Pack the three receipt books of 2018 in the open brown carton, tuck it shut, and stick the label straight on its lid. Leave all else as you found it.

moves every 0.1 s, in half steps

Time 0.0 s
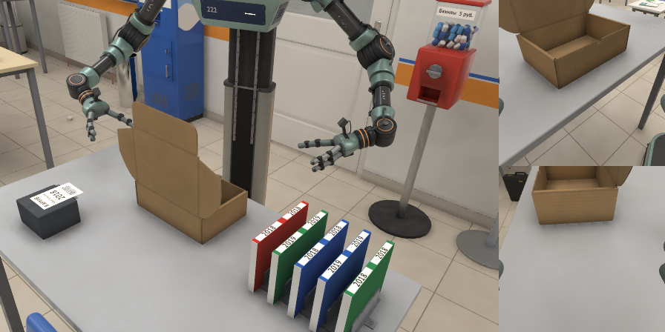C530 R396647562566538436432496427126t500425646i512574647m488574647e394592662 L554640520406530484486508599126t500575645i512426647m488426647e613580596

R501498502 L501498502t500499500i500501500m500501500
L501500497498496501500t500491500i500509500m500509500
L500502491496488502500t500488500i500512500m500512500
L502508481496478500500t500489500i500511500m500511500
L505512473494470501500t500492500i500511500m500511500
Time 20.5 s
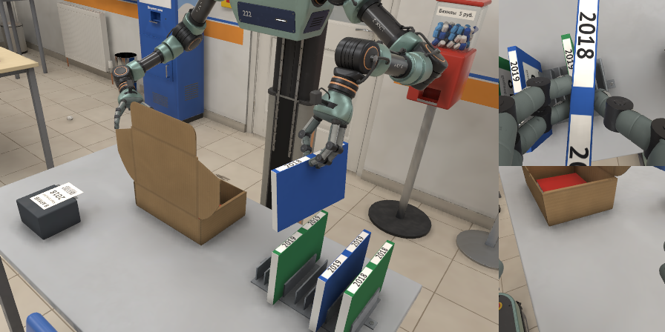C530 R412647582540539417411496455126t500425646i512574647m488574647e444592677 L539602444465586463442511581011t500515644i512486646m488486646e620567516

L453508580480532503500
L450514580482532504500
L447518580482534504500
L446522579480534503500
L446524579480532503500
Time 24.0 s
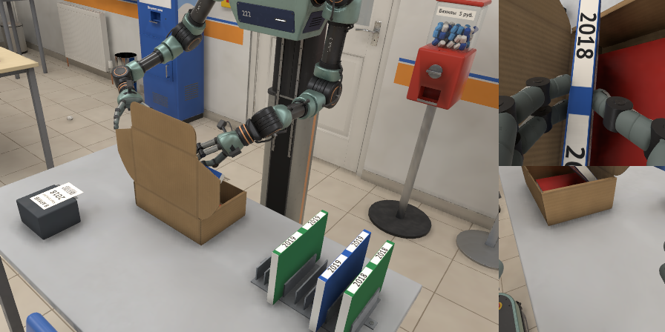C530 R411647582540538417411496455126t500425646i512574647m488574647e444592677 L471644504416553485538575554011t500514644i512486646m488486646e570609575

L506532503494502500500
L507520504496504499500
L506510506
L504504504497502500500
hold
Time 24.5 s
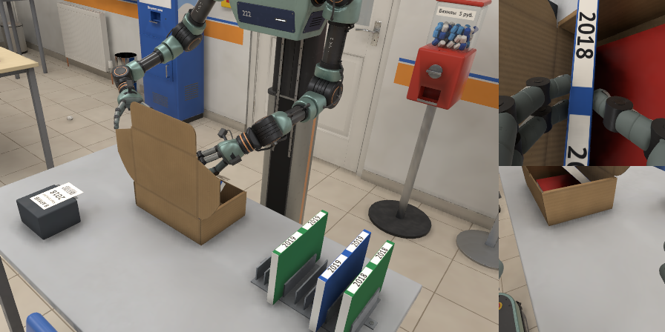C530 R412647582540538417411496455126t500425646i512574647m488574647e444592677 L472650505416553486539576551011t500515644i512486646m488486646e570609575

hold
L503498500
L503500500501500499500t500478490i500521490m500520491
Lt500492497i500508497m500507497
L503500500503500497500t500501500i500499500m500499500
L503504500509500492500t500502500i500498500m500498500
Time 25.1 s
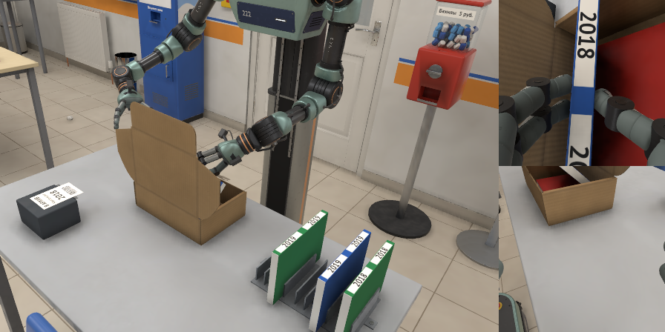C530 R412647582540538417411496455126t500425646i512574647m488574647e444592677 L472650505417554486540576552014t500517645i512486646m488486647e570609574

L501508499516502487500t500502499i500496500m500497500
L500514500523502483500t500503499i500495500m500496500
L503518500526502480500t500510500i500489500m500489500
L506512503521502482500t500511500
L510504507519502485500t500510500
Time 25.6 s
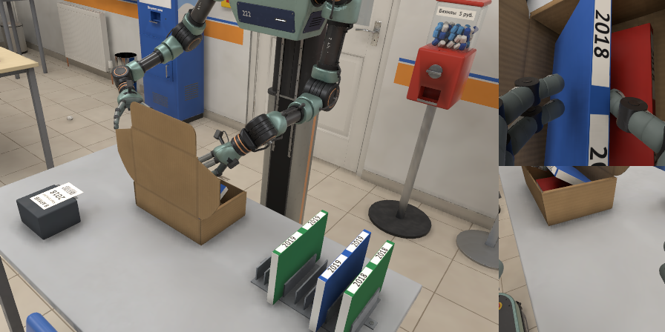C530 R411647582540538417411496455126t500425646i512574647m488574647e444592677 L472655505425567499551558563035t500529645i512476646m488476647e566609568

L511488511513500490500t500506500
L514472514
L518454513t500499501
L521446507503498500500t500495501
L533446490506490500500t500494500
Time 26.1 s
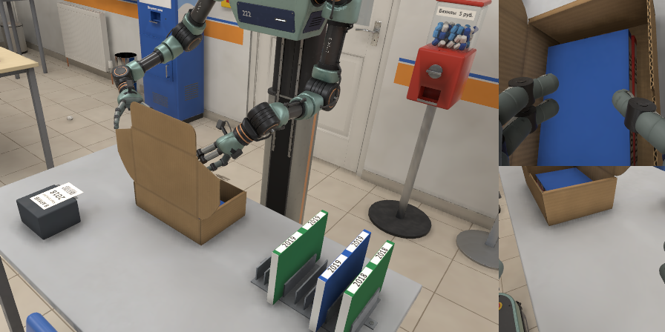C530 R412647582540538417411496455126t500425646i512574647m488574647e444592677 L476647508428570502553552567043t500533646i512473646m488473647e567609569

L548456472507482501500t500495500
L565474452510474501500
L577488438513470502500
L587496431514466503500
L587500431514464503500
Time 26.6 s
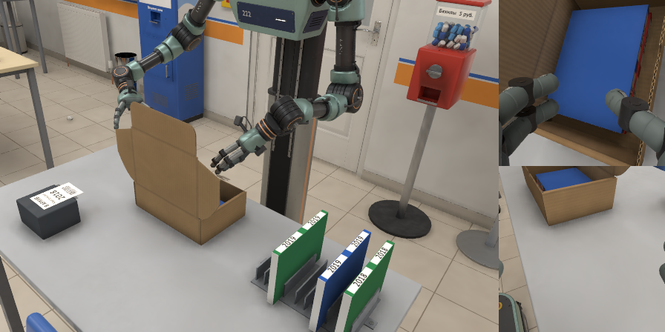C530 R412647582540538417411496455126t500425646i512574647m488574647e444592677 L492641495429570492535545582038t500528646i512473646m488473647e587607559

L587500429516462502500
L585498427516462502500
L581494429513462502500
L578490431513464502500
L573482431513464502500
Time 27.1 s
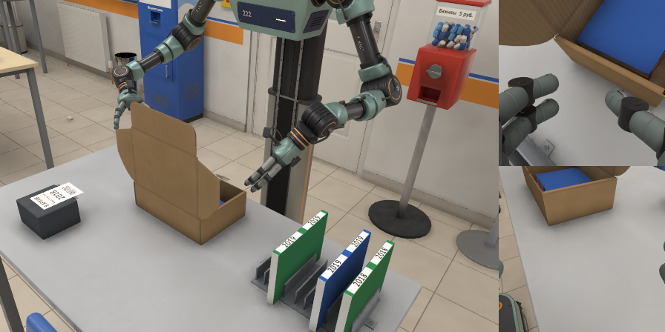C530 R412647582540538417411496455126t500425646i512574647m488574647e444592677 L514640476432570478505534594038t500528646i512473646m488473647e609596546

L571478430516462502500
L568476430516462502500
L568474430516462502500
L567474431513464502500
L567474431513464502500
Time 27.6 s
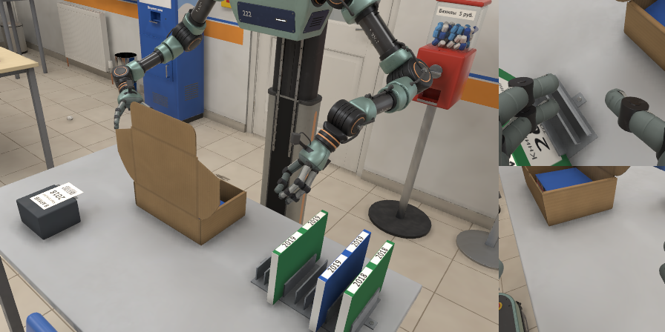C530 R412647582540538417411496455126t500425646i512574647m488574647e444592677 L532634457441573467473521594038t500528646i512473646m488473647e622582533

L568472430514462500500
L568472430516462502500
L567474431514464503500
L568478430513464502500
L570488428511468500500
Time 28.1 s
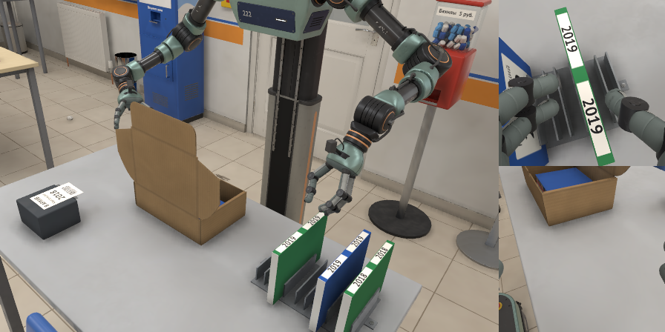C530 R412647582540539417411496455126t500425646i512574647m488574647e444592677 L549628439452577459444508582038t500528646i512473646m488473647e626569524

L571498424511470500500
L571512424510474501500
L573522423508478500500
L566528430506482500500
L559526437506484500500
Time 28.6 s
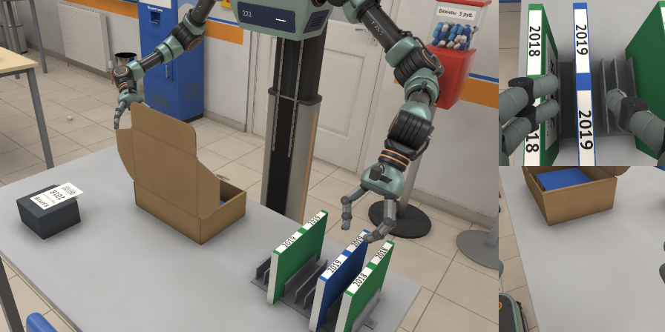C530 R412647582540539417411496455126t500425646i512574647m488574647e444592677 L568632419460581457427500568038t500528646i512473646m488473647e617572518

L546520455504488499500
L529512472501492499500
L516504487
hold
hold
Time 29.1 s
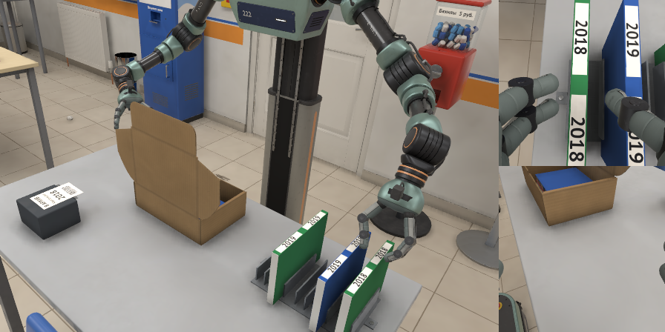C530 R412647582540539417411496455126t500425646i512574647m488574647e444592677 L575635411463582456423499564038t500528646i512473646m488473647e611574514

hold
L497512497t500496500i500503500m500504500
L493526493t500495500i500504500m500505500
L489540489500498500500t500495500i500504500m500505500
L489544486499498499500t500495500i500504500m500505500
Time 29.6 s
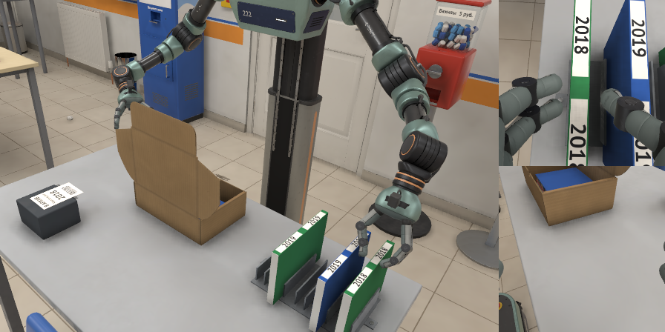C530 R412647582540539417411496455126t500425646i512574647m488574647e444592677 L574640409463582456423499563030t500524646i512477646m488477647e605576513

L489540489t500495500i500504500m500505500
L493526493t500495500i500504500m500505500
Lt500495500i500504500m500505500
L500500503t500495500i500504500m500505500
L500498503t500495500i500504500m500501500
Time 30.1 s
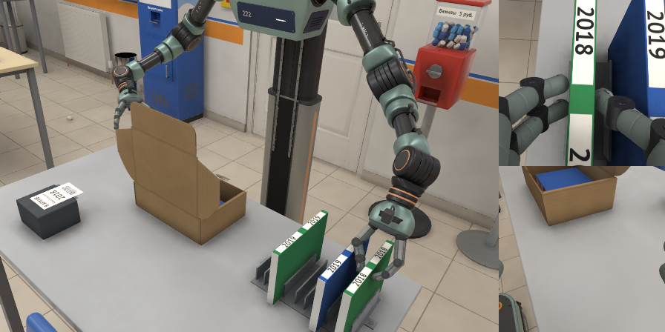C530 R412647582540539417411496455126t500425646i512574647m488574647e444592677 L572647407464582455422500563017t500517646i512482646m488483647e598577510

Lt500499500i500504501m500499500
Lt500498499i500499500m500502499
L500496503t500487494i500509496m500513495
L499484501t500474487i500519492m500522491
L499466499t500467480i500526488m500528487
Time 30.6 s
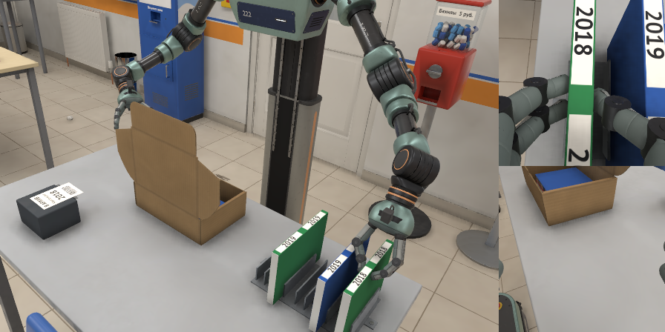C530 R412647582540539417411496455126t500425646i512574647m488574647e444592677 L572646407464582456422500563012t500513645i512484646m488484646e599578510

L496434493500500500500
L492408491501500499500
L487390487504500496500t500469481
L483386483507500493500
L480382480511500492500
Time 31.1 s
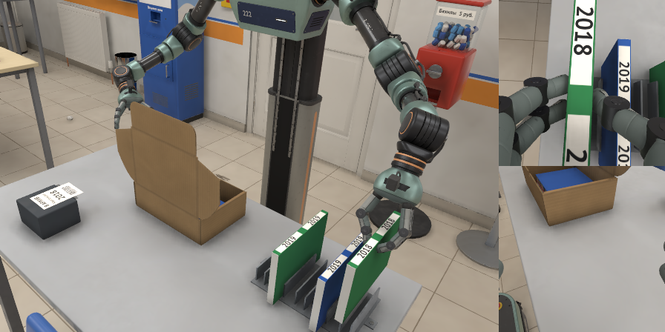C530 R412647582540539417411496455126t500425646i512574647m488574647e444592677 L569622403467585459422500563011t500513645i512484646m488485646e601572507

L478386483513502490500
L473402498509504492500
L466422520503508492500
L459450549496512496500
L453472572490516499500
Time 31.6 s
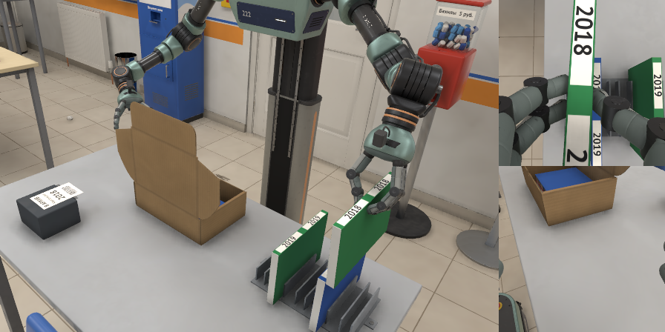C530 R412647582540539417411496455126t500425646i512574647m488574647e444592677 L560603407470588464427503568011t500513645i512484646m488484647e598567503

L447490591487520501500
L441496600484522501500
L440500601484524501500
L435500603484524501500
L438498600486524503500
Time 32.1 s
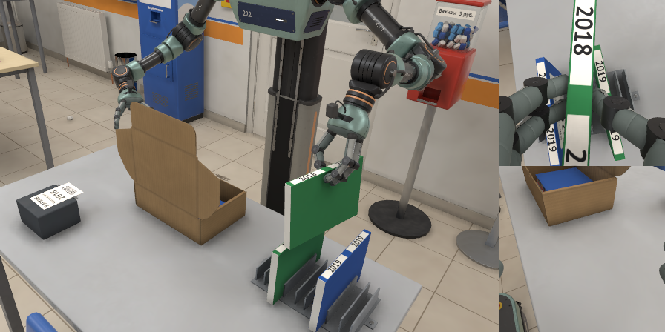C530 R412647582540539417411496455126t500425646i512574647m488574647e444592677 L545604432463583458441514579011t500513645i512484646m488485647e617568514

L438498600486524503500
L440500601486524503500
L441500600486522503500
L445502599484524501500
L447504600484524501500
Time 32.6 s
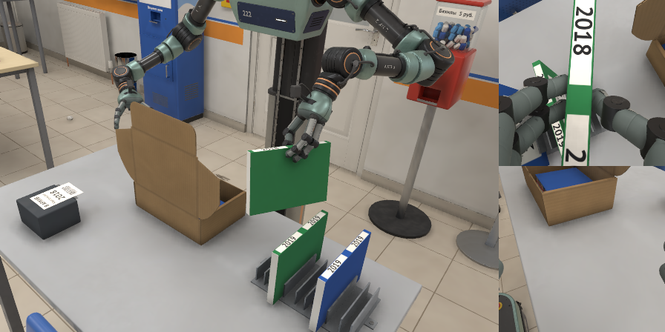C530 R412647582540539417411496455126t500425646i512574647m488574647e444592677 L529605457453577456458525588011t500513645i512484646m488485647e625567521

L450508603482526501500
L450512603482528501500
L451516604482528501500t500470482i500526487
L452516603482528501500
L453516594482528501500
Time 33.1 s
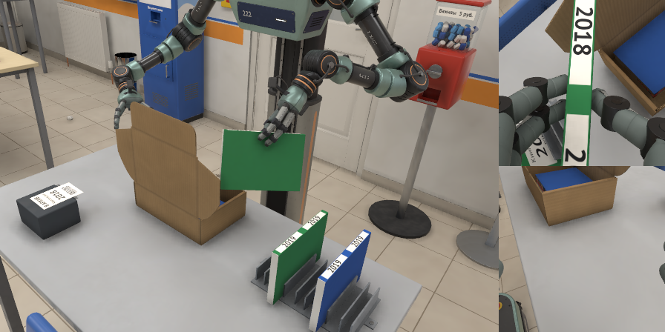C530 R412647582540539417411496455126t500425646i512574647m488574647e444592677 L516609483442569457480539590011t500513645i512484646m488485647e620586539

L451518587480528503500
L450522569479530501500
L449524553479532501500
L447530541477532503500
L449532531477532503500
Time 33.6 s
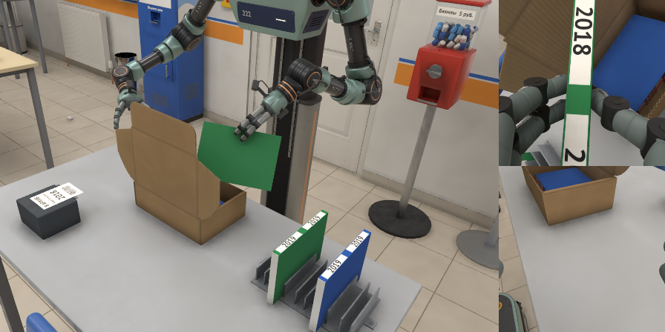C530 R412647582540539417411496455126t500425646i512574647m488574647e444592677 L502616498430560462502555583011t500513645i512484646m488485647e600604569

L449534528476534501500
L450530526476534501500
L450532526476532501500
L450532526477532503500
L450530526477532503500
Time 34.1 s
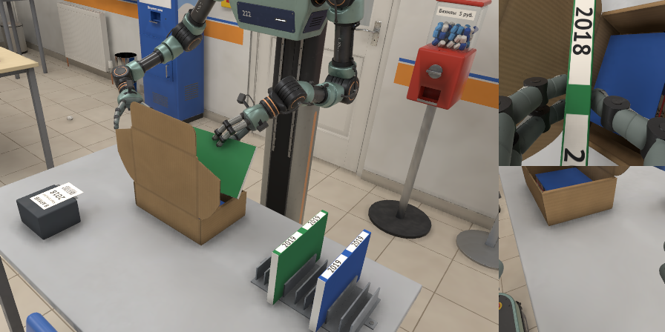C530 R412647582540538417411496455126t500425646i512574647m488574647e444592677 L487625505420553473524570567011t500513645i512484646m488485647e585607581

L452530525476532501500
L455528522477530503500
L459524521480528503500
L472516517484520501500
L483510511490514501500
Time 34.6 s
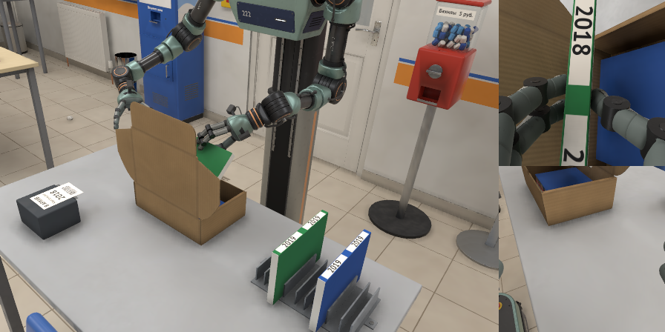C530 R411647582540538417411496455126t500425646i512574647m488574647e444592677 L476632510414549483536580548011t500513645i512484646m488485647e575608583

L494502506
hold
L504496501499500501500
hold
hold
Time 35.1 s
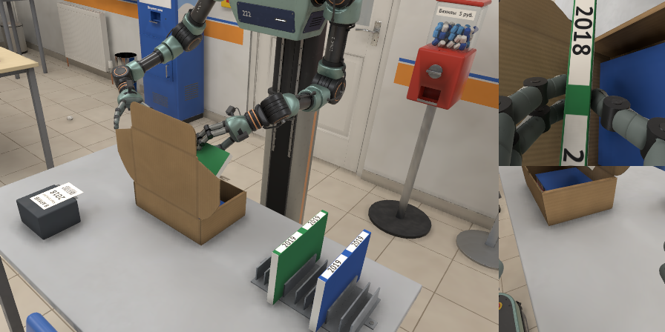C530 R412647582540538417411496455126t500425646i512574647m488574647e444592677 L475633510414548485537581546011t500513645i512484646m488485647e574608583

hold
hold
Lt500471483i500527486m500528486
L506496500
hold
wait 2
